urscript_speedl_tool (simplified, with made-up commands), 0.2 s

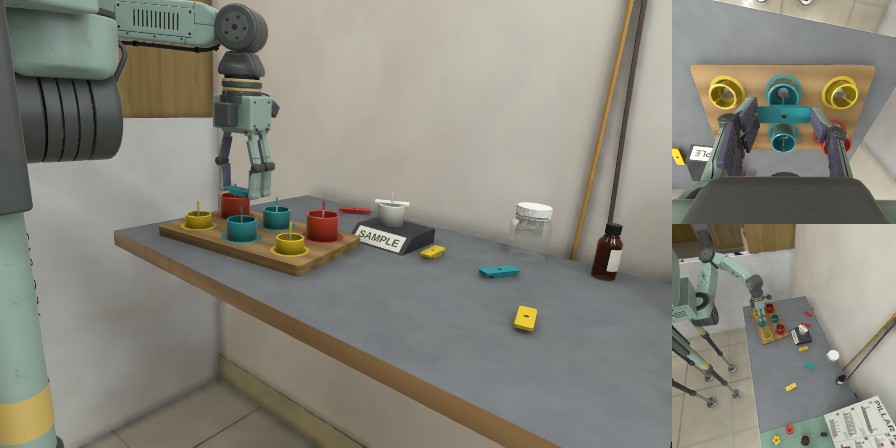R -152 161 782, 0 100 1, -85 -1 52, 65. Base. Camera 273, 2 27 96, 100 -6 0

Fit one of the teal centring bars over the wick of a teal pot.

speedl(in_tool([0.010, -0.004, 0.020, 0.01, -0.01, -0.03]), a=5)
rq_move(128)
set_base([0.000, 0.000, 0.00])
